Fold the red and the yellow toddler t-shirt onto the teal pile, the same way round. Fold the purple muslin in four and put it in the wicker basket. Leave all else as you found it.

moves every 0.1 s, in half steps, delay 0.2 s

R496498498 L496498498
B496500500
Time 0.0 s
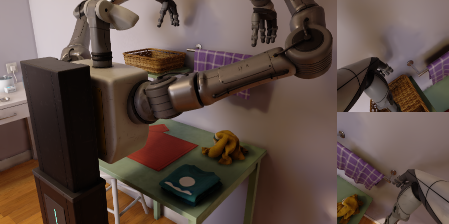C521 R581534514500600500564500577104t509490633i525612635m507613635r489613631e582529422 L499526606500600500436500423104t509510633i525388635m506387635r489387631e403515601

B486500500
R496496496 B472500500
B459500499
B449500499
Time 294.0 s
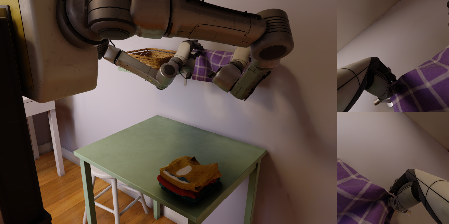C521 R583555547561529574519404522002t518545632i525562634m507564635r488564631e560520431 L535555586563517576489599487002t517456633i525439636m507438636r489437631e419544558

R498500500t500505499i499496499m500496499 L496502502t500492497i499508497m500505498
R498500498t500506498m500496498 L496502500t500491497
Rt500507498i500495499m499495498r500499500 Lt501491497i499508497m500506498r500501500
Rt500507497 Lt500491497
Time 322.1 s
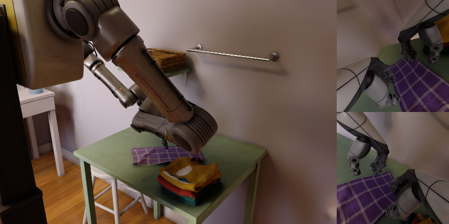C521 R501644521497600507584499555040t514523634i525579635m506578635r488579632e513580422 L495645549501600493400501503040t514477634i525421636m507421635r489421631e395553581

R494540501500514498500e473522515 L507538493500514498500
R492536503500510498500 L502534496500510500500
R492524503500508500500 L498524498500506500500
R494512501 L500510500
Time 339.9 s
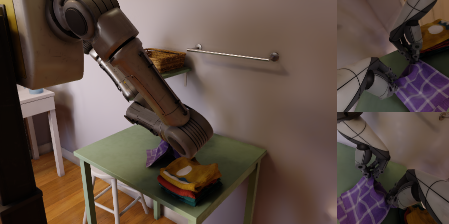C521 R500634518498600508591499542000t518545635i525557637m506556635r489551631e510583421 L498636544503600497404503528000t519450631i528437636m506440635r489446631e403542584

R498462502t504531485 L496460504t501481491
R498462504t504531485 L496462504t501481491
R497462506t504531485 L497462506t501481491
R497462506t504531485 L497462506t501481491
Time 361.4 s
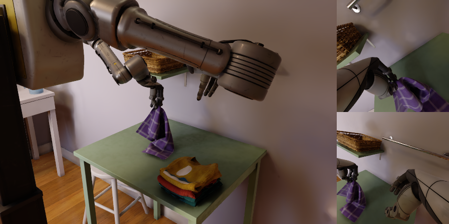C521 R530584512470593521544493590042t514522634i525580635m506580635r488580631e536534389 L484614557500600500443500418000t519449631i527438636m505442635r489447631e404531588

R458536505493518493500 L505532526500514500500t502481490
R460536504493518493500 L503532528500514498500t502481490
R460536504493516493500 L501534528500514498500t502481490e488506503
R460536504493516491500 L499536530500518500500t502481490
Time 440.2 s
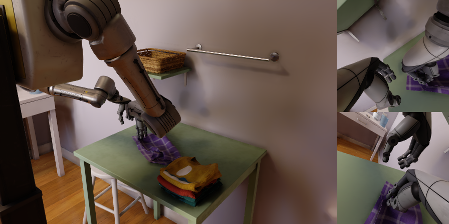C521 R464657569499600503468497595000t517541635i526553635m507553636r489551632e491588460 L446640580502600502443503418044t514479634i524419636m506419635r489419631e342581562

Rt504531486
R498498498t504531486 L498498498
R498500502t504531486 L494498499500496500500
R497502506t504531486 L488496497500494500500
R495504511500502500500t504531486 L481496496502492500500
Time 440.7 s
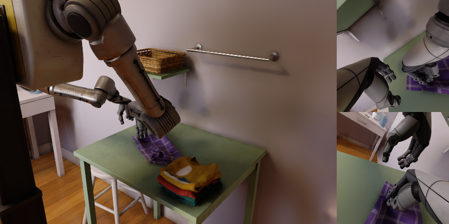C521 R464657569499600504468496595000t517541635i526553635m507553636r489551632e491588460 L446640580502600502443503418044t514479634i524419636m506419635r489419631e342581562

R495506513t504531486 L475496497502490500500
R495508511500502500500t504531486 L475496497500488500500
R497510506t504531486 L476494499500488500500
R500512502t504531486 L478496498500490500500
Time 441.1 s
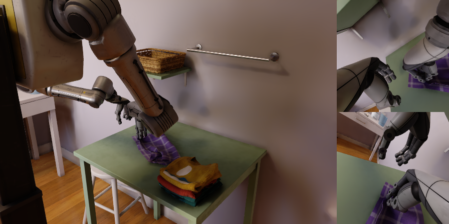C521 R464658572499600503469497595000t517541635i526553635m507553636r489551632e489588463 L443639580502600503448504415044t514479634i524419636m506419635r489419631e340582560

R500510500t504531486 L482496498500490500500
R498508498t504531486 L488496497
R498506498t504531486 L492498497500496500500
Rt504531486 L494498497
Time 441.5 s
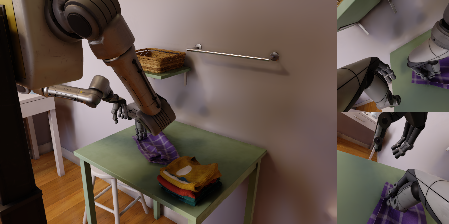C521 R463661573499600503470497595000t517541635i526553635m507553636r489551632e487588465 L438639580502600503455504411044t514479634i524419636m506419635r489419631e337582558

Rt504531486
Rt504531486
Rt504531486
Rt504531486
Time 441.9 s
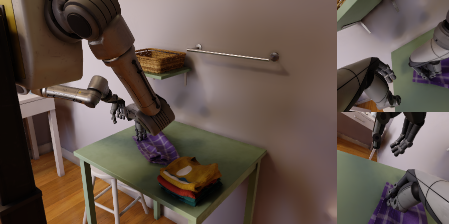C521 R463661573499600503470496595000t517541635i526553635m507552636r489551632e487588465 L436638580502600503457503410044t514479634i524419636m506419635r489419631e336583557

Rt504531486
Rt504531486 L502498498
Rt504531486
Rt504531486 L502498498
Rt504531486
Rt504531486
Rt504531486
Rt503526489i495487494m499494496r500504500
R500502500t500506496i499506501m500509499r500515502
Rt497485500i501522502m500519500r500524501
R498502502t496478500i500522500m499521500r500525501
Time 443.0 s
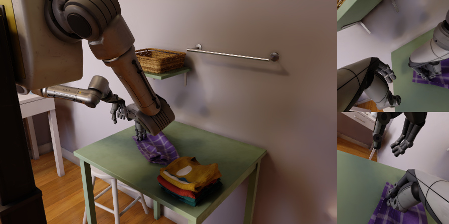C521 R463661573499600503470496595000t517541635i526554636m507552636r489552632e487588465 L437638580502600503457503410044t514479634i524419636m506419635r489419631e336583557

R498500502t496475501i499518499m499514500r500515499
R500500500t497480500i499510498m500512500r500507498
R500500500t498486500m500507500
R500500502t498490500i500502500
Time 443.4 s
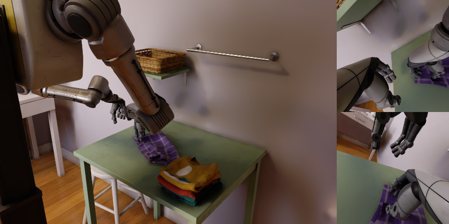C521 R462661574499600503470497595033t515526634i525576636m506573635r489579633e486588466 L437638580502600503457503410044t514479634i524419636m506419635r489419631e336583557

R500502502t499495500
R500502502t500498500
R500500502t500501500
R498500502t500503501
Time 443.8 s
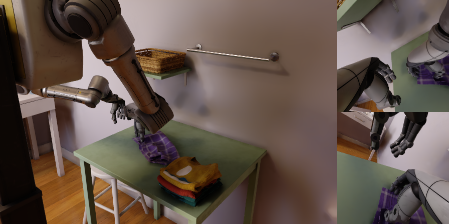C521 R462661575499600503470497595051t513513633i525581636m506580635r489581631e486587467 L437638580502600503457503410044t514479634i524419636m506419635r489419631e336583557

R498500502t501505501
R498500502t501506501
R498502502t501507500
R498502502t501507500
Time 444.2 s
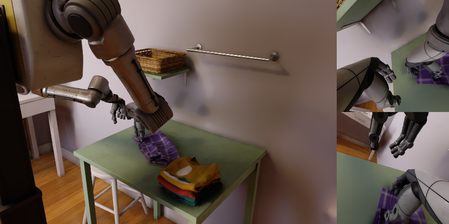C521 R462661576499600503470497595051t513514634i525581636m506580635r489581631e485587468 L437638580502600503457503410044t514479634i524419636m506419635r489419631e336583557

R500500502t501507500
R502498500t501507500
R502490498
R502478496
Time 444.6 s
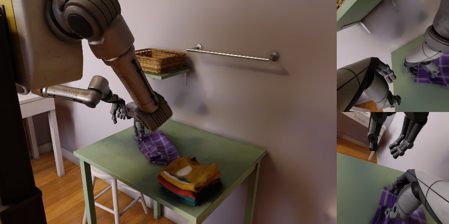C521 R462661577499600503470497595045t513520634i525581636m506580635r489581631e485587469 L437638580502600503457503410044t514479634i524419636m506419635r489419631e336583557

R503466494t500500499
R507458493t500498500
R521454486
R540454476500498500500t500498500
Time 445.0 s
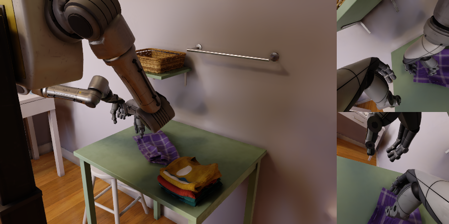C521 R462656577499600503470497595041t514523634i525581636m506580635r489581631e487587468 L437638580502600503457503410044t514479634i524419636m506419635r489419631e336583557

R555460468500494500500
R563466465500492500500
R564476463500490502500
R566484461500488502500
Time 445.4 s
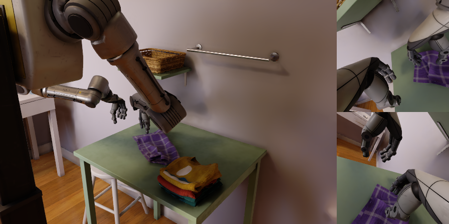C521 R469648573499600503468496595043t514521634i525581636m506580635r489581631e496585463 L437638580502600503457503410044t514479634i524419636m506419635r489419631e336583557

R566490463500486500500
R561496465498484500500
R551500470498486500500e549460491
R542500475500490500500
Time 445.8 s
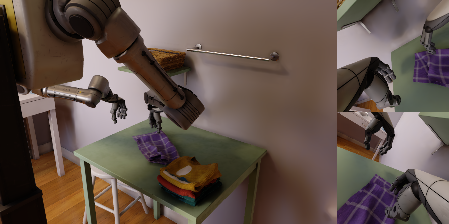C521 R485645564499600504459496591044t514521634i525581636m506580635r489581631e509579456 L437638580502600503457503410044t514479634i524419636m506419635r489419631e336583557

R528504481500492500500
R517502490500494500500
R508502495
hold
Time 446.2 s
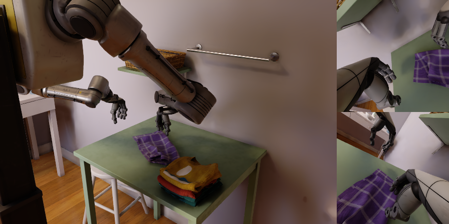C521 R493645560499600504452496588044t514521634i525581636m506580635r489581631e517572453 L437638580502600503457503410044t514479634i524419636m506419635r489419631e336583557

hold
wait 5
R498498498500496500500 L507500487500496500500e516506498
R500498498500494500500 L515502472502490500500e529516487
R504498500500490500500 L527504455502484500500
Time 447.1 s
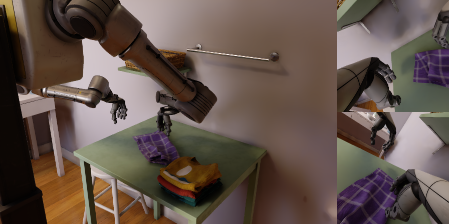C521 R494646559498600503451496587044t514521634i525581636m506580635r489581631e518572453 L437638580502600503457503410044t514479634i524419636m506419635r489419631e336583557

R504500502500488500500 L534506446502480500500
R504500502500488500500 L538508442502478500500
R504500500500488500500 L540510441500478502500e567534454
R504500500500486500500 L542512443500476500500e573530454
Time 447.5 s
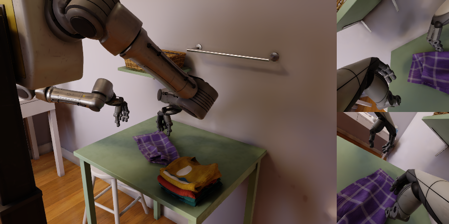C521 R494646560498600503446496584044t514521634i525581636m506580635r489581631e519569456 L441639573502600504465504407044t514479634i524419636m506419635r489419631e344588551

R504502500500486500500 L545514449502474500500e575526451
R502504500500486500500 L547518453502478500500e573522454
R502504498500490500500 L550520456502482500500e572514458
R502506498500492500500 L550524460500486500500
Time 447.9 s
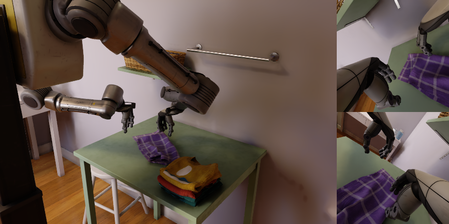C521 R495647560498600503437496578044t514521634i525581636m506580635r489581631e521566459 L451642561501600505484505401044t514479634i524419636m506419635r489419631e358595540

R504510498500492500500 L550526464500486500500
R504514496500492500500 L549528466500486500500
R502516496500494500500 L545532469500486500500
R502522498500494500500 L528538481500488500500
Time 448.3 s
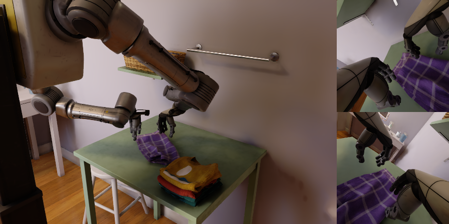C521 R496649560498600503432496573044t514521634i525581636m506580635r489581631e520566461 L462648552500600505496505400044t514479634i524419636m506419635r489419631e373598531

R500526498 L511538491500492498500
R498524498 L502532498500496498500e514498498
R496520498 L498524500
R498512498 L498512500
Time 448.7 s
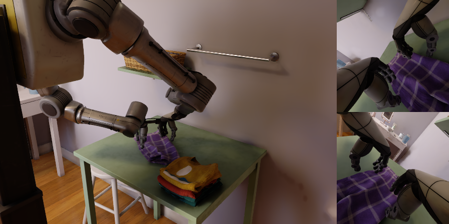C521 R497654559497600503429496570044t514521634i525581636m506580635r489581631e518567463 L469656548499600506505506400044t514479634i524419636m506419635r489419631e383598524

hold
hold
hold
hold
